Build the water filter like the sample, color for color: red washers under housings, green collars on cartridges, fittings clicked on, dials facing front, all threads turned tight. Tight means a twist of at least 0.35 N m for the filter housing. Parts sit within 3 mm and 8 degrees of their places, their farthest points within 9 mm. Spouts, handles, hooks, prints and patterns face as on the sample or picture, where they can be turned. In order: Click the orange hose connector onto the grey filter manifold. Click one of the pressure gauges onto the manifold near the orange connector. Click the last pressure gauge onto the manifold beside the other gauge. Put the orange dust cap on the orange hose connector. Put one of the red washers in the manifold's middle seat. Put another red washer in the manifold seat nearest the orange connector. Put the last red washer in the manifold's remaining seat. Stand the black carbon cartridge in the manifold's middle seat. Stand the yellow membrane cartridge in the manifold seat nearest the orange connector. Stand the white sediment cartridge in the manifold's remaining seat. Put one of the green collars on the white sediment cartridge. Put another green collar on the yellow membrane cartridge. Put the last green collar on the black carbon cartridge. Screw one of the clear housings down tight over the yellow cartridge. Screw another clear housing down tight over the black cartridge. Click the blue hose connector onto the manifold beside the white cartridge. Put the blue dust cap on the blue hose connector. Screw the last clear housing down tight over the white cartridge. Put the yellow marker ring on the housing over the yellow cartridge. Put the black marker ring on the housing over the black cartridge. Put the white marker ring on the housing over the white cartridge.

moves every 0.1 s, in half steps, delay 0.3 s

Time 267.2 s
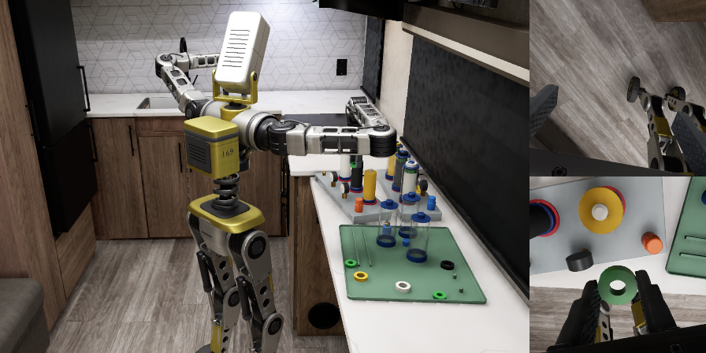C522 R579665689500600500535500406035e587618618 L464642799500600500568500427110e399590769

R502498611500476500500
R503498609500474500500
R503500609502474499500
R504502607502476499500
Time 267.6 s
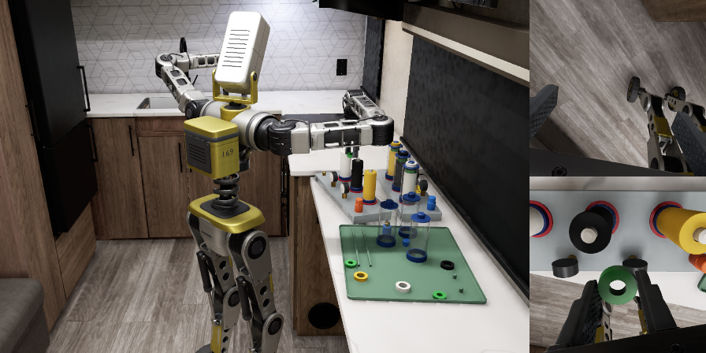C522 R579664713500600500551500414035e588617642 L464642799500600500568500427110e399590769

R503506597501480498500
R501510582501482498500
R502510557502486499500
R502508534502492501500
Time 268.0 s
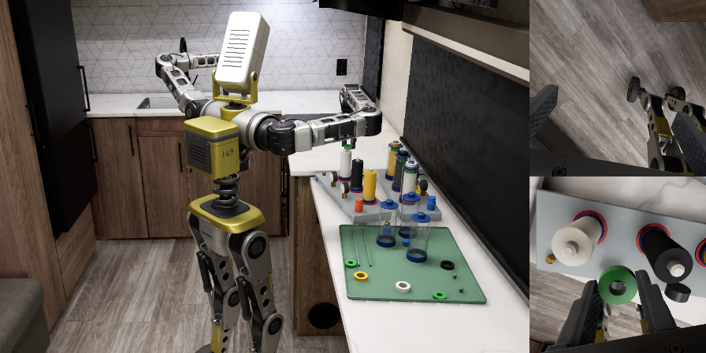C522 R579665735500600500566500424035e581617664 L464642799500600500568500427110e399590769

R502504513
hold
hold
R500500500
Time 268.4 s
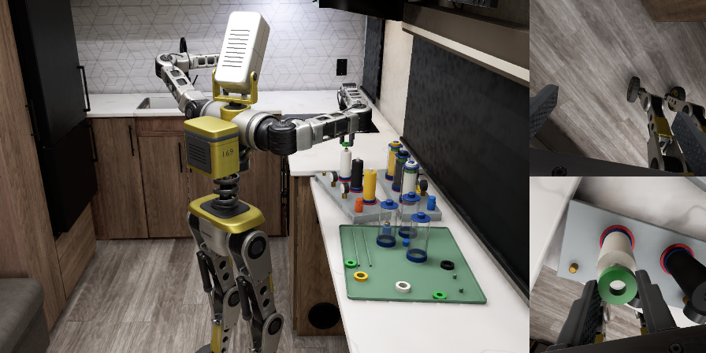C522 R579666744500600500571500429035e577618672 L464642799500600500568500427110e399590769

hold
R500504500
R502512501
R502518501
R500522500501500498500
R500520500
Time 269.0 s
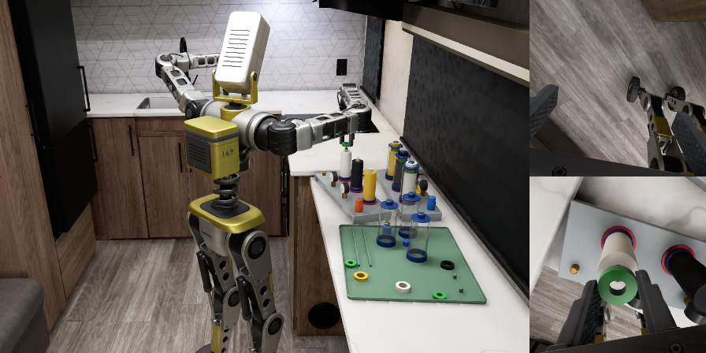C522 R579667744500600500571500429035e577618672 L464642799500600500569500427110e399590769

R501518498
R502514501
hold
R500502500
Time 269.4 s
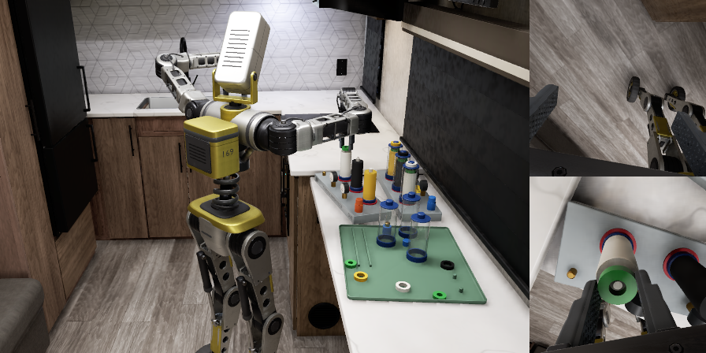C522 R579671744501600501571500429035e578620672 L464642799500600500568500427110e399590769

hold
hold
R500502500500500500511
hold
hold
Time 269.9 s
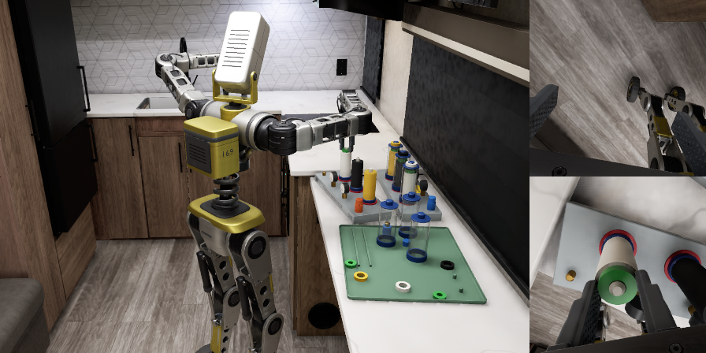C522 R579672744501600501570500429035e578621672 L464642799500600500568500427110e399590769

hold
R501490496
R502474492500502500500
R505464476500508500500
R509464450500518500500
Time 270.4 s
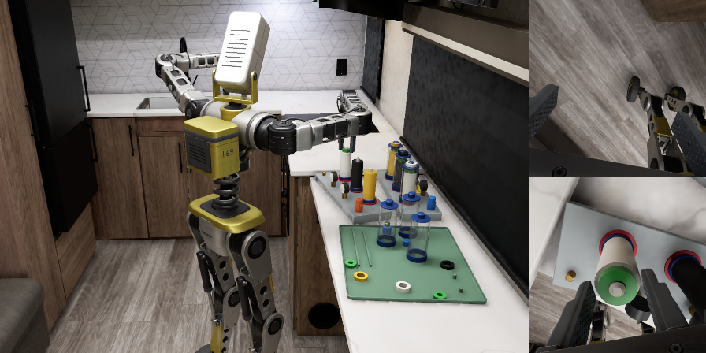C522 R579673744501600501571500429046e578620671 L464642799500600500568500427110e399590769

R516472425500528500500e532480426
R520486406500534500500
R521496394499536502500
R522500392499538502500
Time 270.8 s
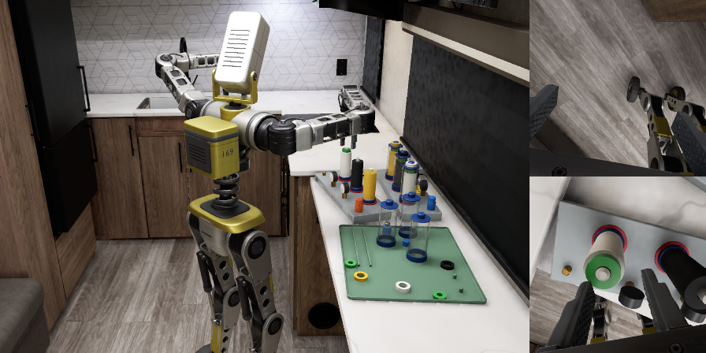C522 R581666737501600501564500423046e582617662 L464642799500600500568500427110e399590769

R522500392499540502500
R522500392498538501500
R522500392498538501500
R522500392500538500500
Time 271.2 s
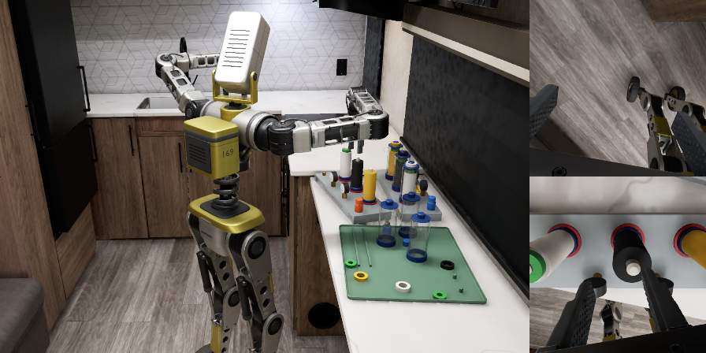C522 R586665714501600501540501408046e588617639 L464642799500600500568500427110e399590769

R522500392500538500500
R522502392498538501500
R521502394498538501500
R521502394500538500500
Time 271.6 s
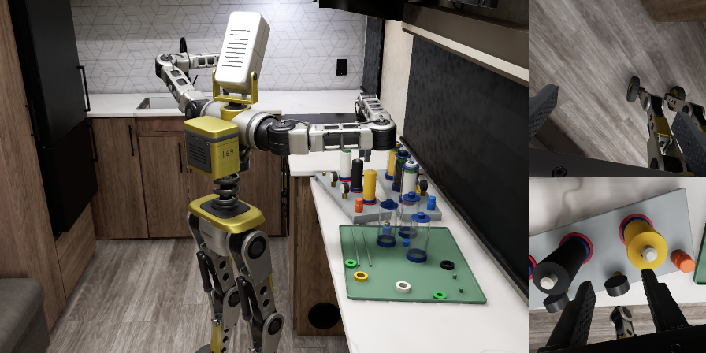C522 R590664691501600501513501401046e586618616 L464642799500600500568500427110e399590769

R522502392500538500500
R522504392499538502500
R521504394498538501500
R521504394498538499500
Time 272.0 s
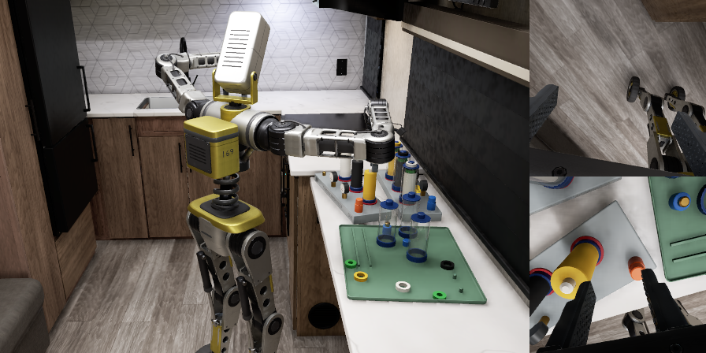C522 R595665668501600501484501401046e578620595 L464642799500600500568500427110e399590769

R521504394500538500500
R522504392500538500500
R522504392498538499500e441512451
R521506394498538499500e446514459 Le500504500
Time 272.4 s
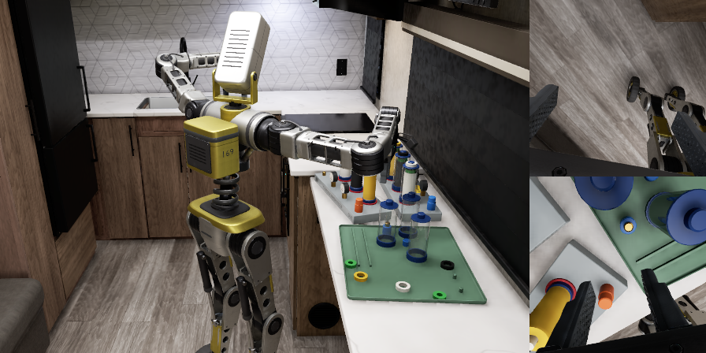C522 R600666645501600500456500410046e565622579 L464642799500600500568500427110e399590769

R521504394500538500500e449514468
R523504394500538500500
R521506394500538500500
R522506392500538500500
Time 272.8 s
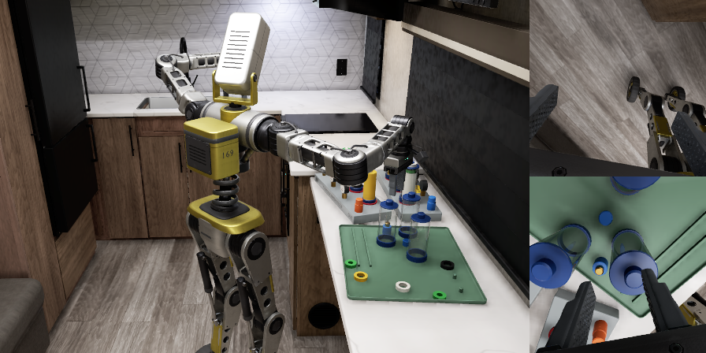C522 R604667621501600500433500426046e553624570 L464642799500600500569500427110e399590769

R521512394500538500500
R523524396498538499500e476502489
R521540402498536499500e485506494 Le500504500
R519556410498532499500e488510497
